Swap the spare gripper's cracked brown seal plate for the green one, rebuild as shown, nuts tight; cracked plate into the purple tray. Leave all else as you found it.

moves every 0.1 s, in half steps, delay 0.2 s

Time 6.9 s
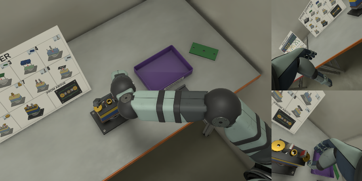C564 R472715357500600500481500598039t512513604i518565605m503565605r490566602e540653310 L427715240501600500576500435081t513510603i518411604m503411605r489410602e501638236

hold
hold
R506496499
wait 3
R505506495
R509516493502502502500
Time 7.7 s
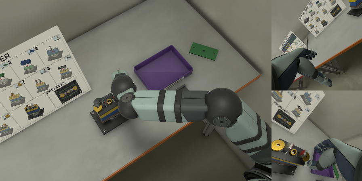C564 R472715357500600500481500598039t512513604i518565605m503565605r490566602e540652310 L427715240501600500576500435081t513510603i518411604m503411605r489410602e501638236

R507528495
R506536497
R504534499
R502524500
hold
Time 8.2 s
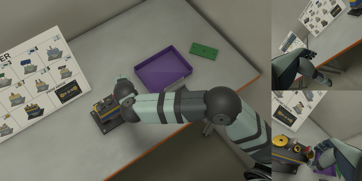C564 R473723356500600501482499598039t512513604i518565605m503565605r490566602e540654312 L427715240501600500576500435081t513510603i518411604m503411605r489410602e501638236

hold
hold
R504500499
hold
hold
hold
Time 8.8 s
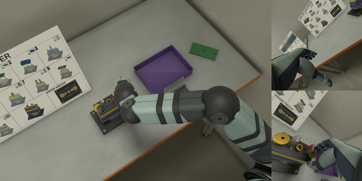C564 R473724356499600501481499598039t512513604i518565605m503565605r490566602e540654312 L427715240501600500576500435081t513510603i518411604m503411605r489410602e501638236

R512500500
R520502499
R526500486
R524500472
R490498473
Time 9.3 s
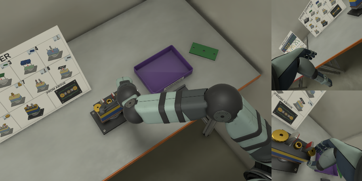C564 R476725355499600501481499598039t512513604i518565605m503565605r490566602e543652313 L427715240501600500576500435081t513510603i518411604m503411605r489410602e501638236

R450498482
R424500482
R424502480i502490500
R463502496i501493500
R511500520i500499500m501496500
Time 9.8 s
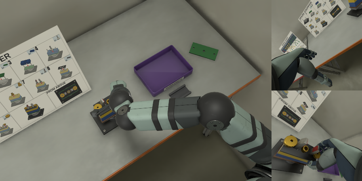C564 R466725351500600501482499598041t512513604i517566605m503569605r488572603e533659307 L427715241501600500576499435081t513510603i518411604m503411605r489410602e501638236

R558496531m500499500r501494499
R576496522
R565498500i500501500r500499500
R533500477r500501500
R486500474
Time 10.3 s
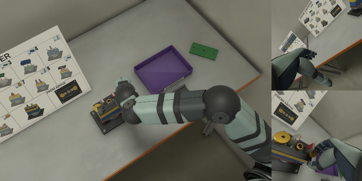C564 R477725355499600501481499598039t512513604i517565605m503565605r490565602e543652313 L427715240500600500576500435081t513510603i518411604m503411605r489410602e501638236

R447498482
R424500482
R426502479i502492500
R465500497i501495500r500499500
R515498520i500499500r501494500
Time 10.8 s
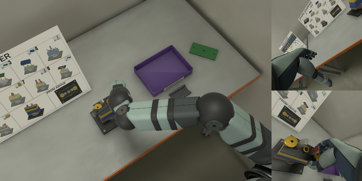C564 R465725351500600501482499598041t512513604i517566605m503568605r489571602e533659307 L427715241501600500576499435081t513510603i518411604m503411605r489410602e501638236

R557496529r500496500
R576496522r500497500
R564498498r499500500
R533500477r500501500
R486500474
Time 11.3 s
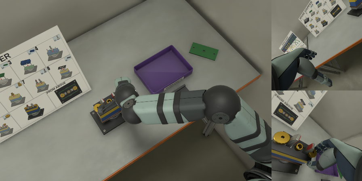C564 R477724355499600501481499598040t512513604i517565605m503566605r490565602e543652313 L427715240500600500576500435081t513510603i518411604m503411605r489410602e501638236

R446500480
R424500482
R426500481i502492500
R467500497i501495500
R513498518i500499500r501494500
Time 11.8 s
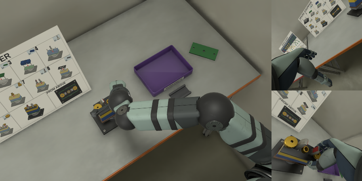C564 R465724352500600501482499598041t512513604i517566605m503568605r489571602e533659307 L427715241501600500576499435081t513510603i518411604m503411605r489410602e501638236

R555496530r500496500
R576498522i500501500r500497500
R564498498r500499500e547470529
R535498476r500501500
R486500474
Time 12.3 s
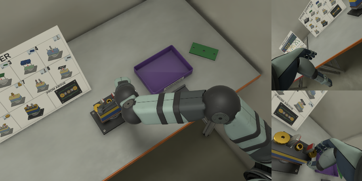C564 R477724355499600501481499598040t512513604i517565605m503566605r490565602e543652314 L427715240500600500576500435081t513510603i518411604m503411605r489410602e501638236

R446500480
R424500482
R428502481i502491500
R465500497
R513498520i500499500r501494499
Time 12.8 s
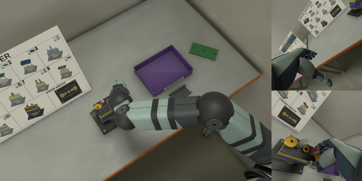C564 R465725351500600501482499598041t512513604i517566605m503568605r489572603e533659307 L427715241501600500576499435081t513510603i518411604m503411605r489410602e501638236

R557496529r500495499
R576498522
R562498498r500500501
R535498476r500501501
R488498474r500501500
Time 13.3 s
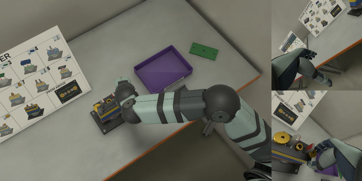C564 R477724355499600501481499598040t512513604i518565605m503566605r489565602e543652314 L427715241500600500576500435081t513510603i518411604m503411605r489410602e501638236

R446500480
R424500482
R426502481i502492500
R465500497i501495500
R513498518i500499500r501494500
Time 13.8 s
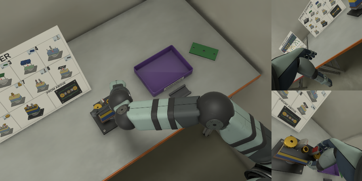C564 R466724352500600501482499598041t512513604i517566605m503568605r488571602e533659307 L427715241501600500576499435081t513510603i518411604m503411605r489410602e501638236

R557496529r501496500
R576498520r500497500
R564498498r500499500
R533500477r500501500
R486500474
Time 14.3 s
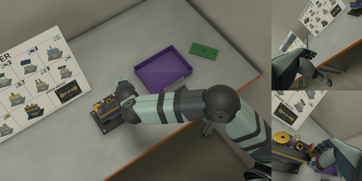C564 R477724355499600501481499598040t512513604i517565605m503566605r490565602e543652314 L427715240500600500576500435081t513510603i518411604m503411605r489410602e501638236

R447498482
R424500482
R426502481i502492500
R465500497i501495500
R511498518i501499500r501494500
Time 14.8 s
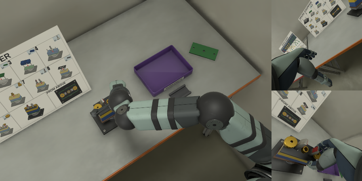C564 R465724352500600501482499598041t512513604i517566605m503568605r489571602e533659307 L427715241501600500576499435081t513510603i518411604m503411605r489410602e501638236

R547496527r500496500
R558498523i500501500r500497500
R538498512r500499500
Rr500501500
hold
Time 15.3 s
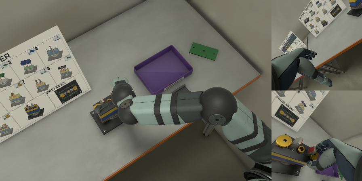C564 R473724356499600501481499598040t512513604i518565605m503566605r490565602e540655313 L427715240500600500576500435081t513510603i518411604m503411605r489410602e501638236

hold
hold
hold
hold
hold
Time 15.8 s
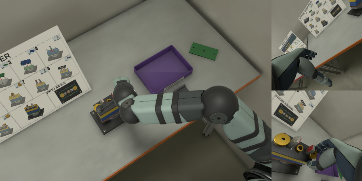C564 R473724356499600501481499598040t512513604i518565605m503565605r490566602e540655313 L427715240501600500576500435081t513510603i518411604m503411605r489410602e501638236

R512498500
R524498498
R530498487
R525498476
R490498475
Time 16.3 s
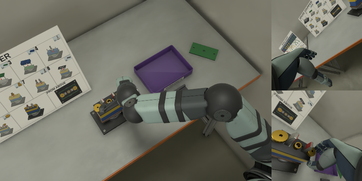C564 R476724355499600501481499598040t512513604i518565605m503565605r490566602e543652313 L427715240501600500576500435081t513510603i518411604m503411605r489410602e501638236

R450498482
R424500484
R426502481i502492499
R465502495i501495499
R513498518i500499500r501494499
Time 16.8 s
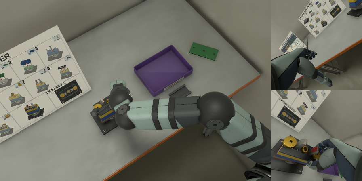C564 R466724352500600501482499598041t512513604i518566605m503568605r489571603e533659307 L427715241501600500576499435081t513510603i518411604m503411605r489410602e501638236

R557496529
R576496522r500496499
R562498498r500499500
R535500478r500501500
R486500474
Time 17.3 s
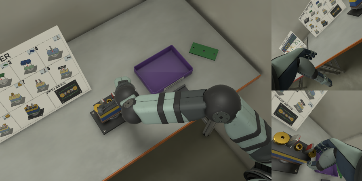C564 R477724355499600501481499598040t512513604i518565605m503566605r490565602e543652313 L427715240500600500576500435081t513510603i518411604m503411605r489410602e501638236

R446498480
R426500481
R428502481i502492500
R465500497i501495500
R511498518i500499500r501494500
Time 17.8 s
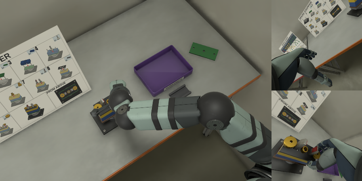C564 R466724352500600501482499598041t512513604i517566605m503568605r488571602e534659307 L427715241501600500576499435081t513510603i518411604m503411605r489410602e501638236

R555496530r501495500
R576498522
R564498498r500499500e545468529
R535498476r500501500
R486500474
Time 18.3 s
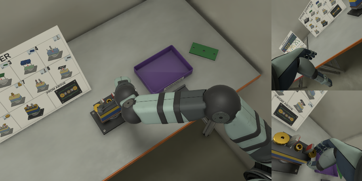C564 R477724355499600501481499598040t512513604i517565605m503566605r490565602e543652314 L427715240500600500576500435081t513510603i518411604m503411605r489410602e501638236

R447500482
R426500481
R428502481i502492500
R465500497i501495500
R511498518i500499500r501494500
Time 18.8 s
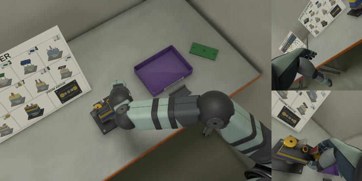C564 R466724352500600501482499598041t512513604i517566605m503568605r489571602e533659308 L427715241501600500576499435081t513510603i518411604m503411605r489410602e501638236

R555496530r500495500
R578498522i500501500
R564498498r499500500
R533498477r500501500
R484498474
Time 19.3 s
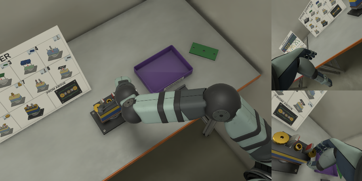C564 R477724355499600501481499598040t512513604i517565605m503566605r490565602e543652314 L427715240500600500576500435081t513510603i518411604m503411605r489410602e501638236

R446498480
R426500481
R428502481i502492500
R465502497i501495500
R511498518i500499500
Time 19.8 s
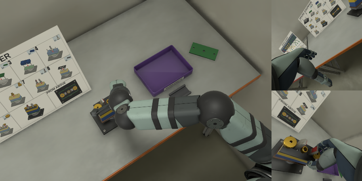C564 R466724352500600501482499598042t512513604i517567605m503568605r489571603e533659308 L427715241501600500576499435081t513510603i518411604m503411605r489410602e501638236

R555496530r500495499
R578498522
R564498498r500499500
R533498477r500501501
R486500474
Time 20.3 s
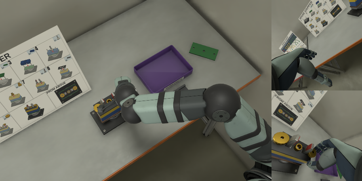C564 R477723355499600501481499598040t512513604i517565605m503566605r490565602e543652314 L427715240500600500576500435081t513510603i518411604m503411605r489410602e501638236

R446500480r500501500
R426500483
R426500481i502492500
R465500497i501495500
R513498518i500499500r501494500
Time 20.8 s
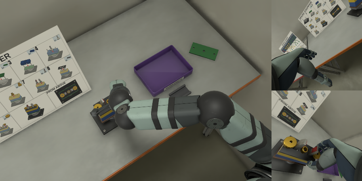C564 R466724352500600501482499598041t512513604i517566605m503568605r489571602e533659308 L427715241501600500576499435081t513510603i518411604m503411605r489410602e501638236

R557498529
R576498522r500497500
R562498498r500499500
R533498477r500501500
R486500474
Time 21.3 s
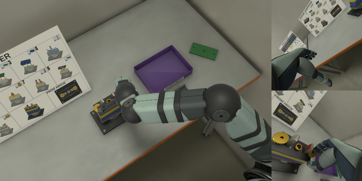C564 R477723355499600501481499598040t512513604i517565605m503566605r490565602e543652314 L427715241500600500576500435081t513510603i518411604m503411605r489410602e501638236

R446500480
R426500481
R428502481i502492500
R465500497i501495499
R511498518i501499500r501494499
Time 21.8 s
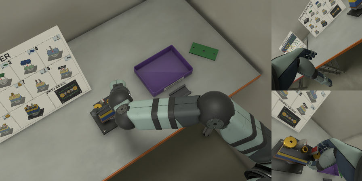C564 R466724352500600501482499598041t512513604i517566605m503568605r488571603e533659307 L427715241501600500576499435081t513510603i518411604m503411605r489410602e501638236

R545496527r501495499
R556498523
R538500512r500500501
R512500502r500501500
hold
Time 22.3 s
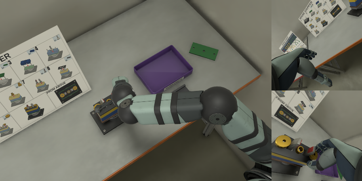C564 R473723356499600501481499598040t512513604i518565605m503566605r490565602e540654313 L427715240500600500576500435081t513510603i518411604m503411605r489410602e501638236

hold
hold
hold
hold
hold
